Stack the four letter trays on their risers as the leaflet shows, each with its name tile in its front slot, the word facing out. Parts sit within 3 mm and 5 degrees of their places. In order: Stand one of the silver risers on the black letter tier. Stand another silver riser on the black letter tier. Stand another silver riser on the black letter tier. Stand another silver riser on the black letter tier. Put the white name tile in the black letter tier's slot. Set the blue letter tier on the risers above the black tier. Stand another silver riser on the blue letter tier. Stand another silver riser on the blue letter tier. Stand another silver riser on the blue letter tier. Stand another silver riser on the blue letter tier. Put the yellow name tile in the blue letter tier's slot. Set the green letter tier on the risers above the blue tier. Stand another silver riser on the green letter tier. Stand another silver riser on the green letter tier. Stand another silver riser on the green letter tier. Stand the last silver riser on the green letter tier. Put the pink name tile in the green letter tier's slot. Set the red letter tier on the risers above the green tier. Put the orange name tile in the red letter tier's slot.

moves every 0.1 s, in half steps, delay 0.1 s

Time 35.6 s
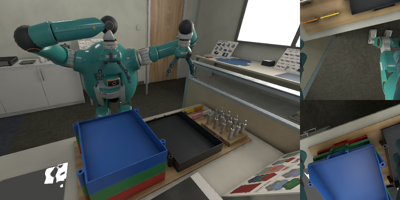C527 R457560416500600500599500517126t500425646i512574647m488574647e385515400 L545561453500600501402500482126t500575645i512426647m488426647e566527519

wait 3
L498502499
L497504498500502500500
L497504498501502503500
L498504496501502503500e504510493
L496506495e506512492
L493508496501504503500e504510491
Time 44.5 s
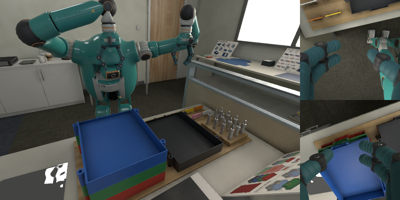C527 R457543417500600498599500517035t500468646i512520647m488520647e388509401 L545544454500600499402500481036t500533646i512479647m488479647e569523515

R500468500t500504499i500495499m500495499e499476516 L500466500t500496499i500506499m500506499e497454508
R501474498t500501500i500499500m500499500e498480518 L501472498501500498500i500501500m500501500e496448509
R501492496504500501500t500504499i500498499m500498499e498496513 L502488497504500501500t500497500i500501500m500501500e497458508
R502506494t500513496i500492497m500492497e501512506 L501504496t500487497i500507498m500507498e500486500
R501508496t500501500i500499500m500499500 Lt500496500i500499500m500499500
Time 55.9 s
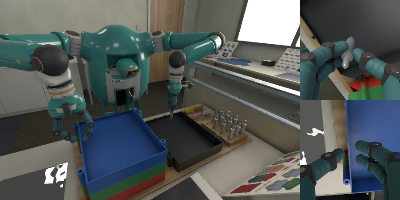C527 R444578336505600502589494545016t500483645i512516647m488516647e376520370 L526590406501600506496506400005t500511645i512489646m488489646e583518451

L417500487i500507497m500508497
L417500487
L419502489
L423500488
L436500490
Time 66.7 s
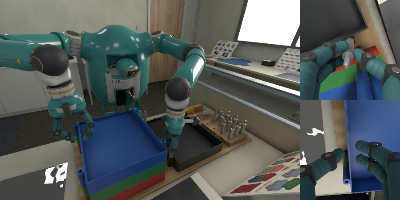C527 R444578336505600502589494545016t500483645i512516647m488516647e376520370 L521600350501600505496505400005t500512645i512490646m488490646e548530416

L500500500t500497499i500502499m500502499
Lt500501500i500499500m500499500
Lt500502500i500498500m500498500
Lt500503500i500497500m500497500
Lt500504500i500496500m500495500
L502498499t500505500i500493500m500494500
L502492499t500503500i500495500
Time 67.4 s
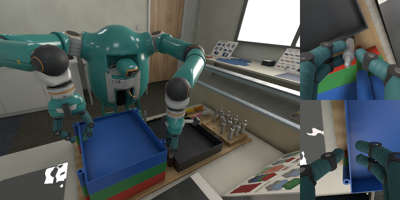C527 R444578336505600502589494545016t500483645i512516647m488516647e376520370 L521600350501600505496505400013t500516645i512486647m488486646e548530416

L500476500
L501458502
L509436508
L525430518m500500501
L560454539501500502500
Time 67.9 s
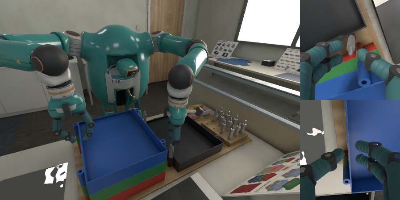C527 R444578336505600502589494545016t500483645i512516647m488516647e376520370 L523589351502600505495505400019t500519645i512482647m488482646e550525417

L591486558
L608500567
L608500567
L605502567e567486577
L603502566
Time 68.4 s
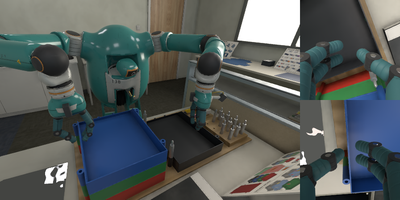C527 R445578336505600502589494545016t500483645i512516647m488516647e376520370 L549585367501600505495505400019t500519645i512482647m488482647e571520433

L605500567
L607500565
L607500565
L604506565
L589524556
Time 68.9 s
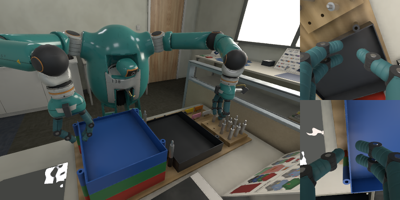C527 R444578336505600502589494545016t500483645i512516647m488516647e376520370 L578585385501600505495505400019t500519645i512482647m488482647e585517454

L572544545
L544552526
L516546510
L501526502
hold
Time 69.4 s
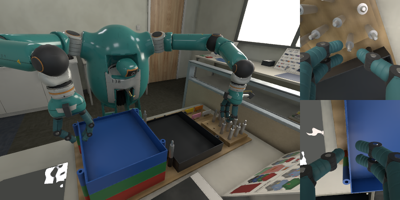C527 R444578336505600502589494545016t500483645i512516647m488516647e376520370 L592596393501600505495505400019t500519645i512482647m488482647e589521464

L500500500
L500500500501500502500
hold
hold
L498510501
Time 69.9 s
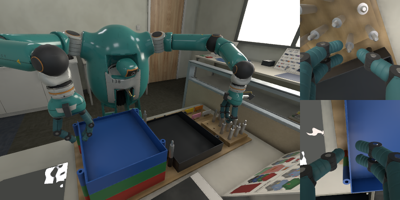C527 R444578336505600502589494545016t500483645i512516647m488516647e376520370 L592596393500600506495506400019t500519645i512482647m488482647e589521463

L498522501
L497534500
L499538498t500497501i500504500m500505500
L500534500t500496501i500505500m500506500
L500526500t500495500i500505500m500506500
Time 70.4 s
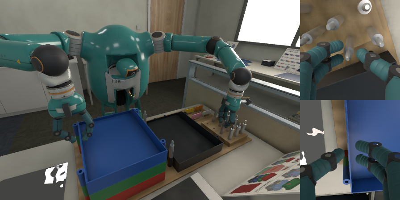C527 R444578336505600502589494545016t500483645i512516647m488516647e376520370 L591604393500600506495506400016t500517646i512483647m488484647e588524462

L500514500t500494500i500505500m500506500
Lt500494500i500505500m500506500
Lt500499500i500505500m500503500
Lt500496498i500503499m500504498
Lt500492496i500506497m500506497
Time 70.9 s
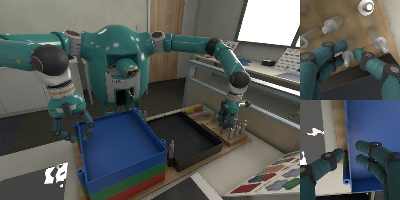C527 R444578336505600502589494545016t500483645i512516647m488516647e376520370 L591606393500600506495506400007t500513647i512488648m488490648e588526462

L500498500t500488494i500508496m500508496
L500482500
L500460500t500488495i500509496m500508497e503474503
L498438501t500489496
L492428506
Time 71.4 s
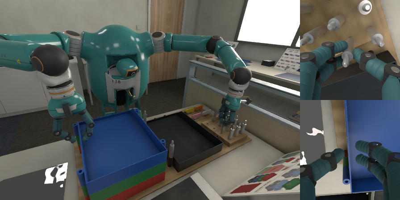C527 R444578336505600503589494545016t500483645i512516647m488516647e376520370 L591601393500600506495506400004t500511645i512489647m488491646e588523462

L470442527
L449468549
L438486560
L437496562
L435500563
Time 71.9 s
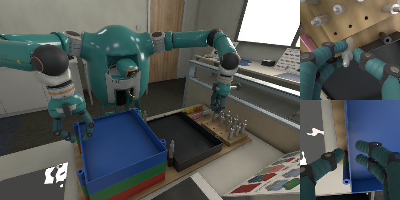C527 R444578336505600503589494545016t500483645i512516647m488516647e376520370 L580590404501600505495505400004t500511645i512489647m488491647e591515472

L435502563
L437502562
L435500563
L435500563503500503500
L438500560
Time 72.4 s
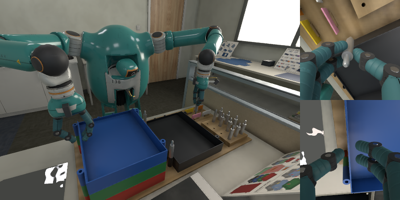C527 R444578336505600503589494545016t500483645i512516647m488516647e376520370 L562590422501600505495505400004t500511645i512489647m488491647e592511484

L451500547
L462500536
L480500519
L495500507
hold
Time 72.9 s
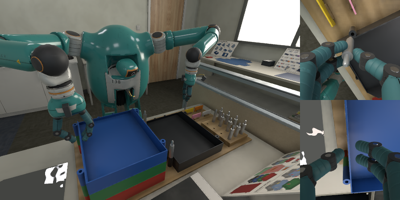C527 R444578336505600502589494545016t500483645i512516647m488516647e376520370 L552590432501600506495506400004t500511645i512489647m488491647e591510489

hold
L502512496e498498488
L504522492502500499500e501506482
L502518493
L502512499
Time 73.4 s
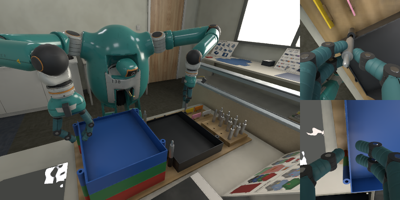C527 R444578336505600502589494545016t500483645i512516647m488516647e376520370 L553593431501600507495507400004t500511645i512489647m488491647e591510487

L500510500
L500516500
L500520500
L500524500
L500524500
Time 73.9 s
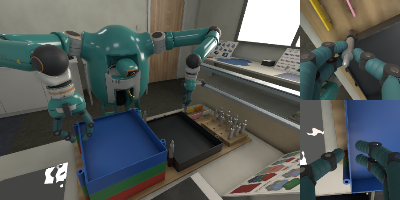C527 R444578336505600502589494545016t500483645i512516647m488516647e376520370 L553597431501600507495507400004t500511645i512489647m488491647e592512485

L500520500
L500510500
hold
hold
hold
Lt500492497i500507497m500505498
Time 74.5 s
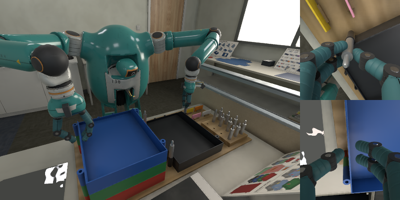C527 R444578336505600503589494545016t500483645i512516647m488516647e376520370 L553600431501600506495506400004t500511645i512488646m488491647e592514484

L501502502t500497499i500503499m500502499
Lt500501500i500499500m500499500
Lt500502500i500498500m500498500
Lt500503500i500497500m500497500
Lt500504500i500496500m500495500
L500498500t500506500i500494500m500491500
L500492500i500496500m500493500
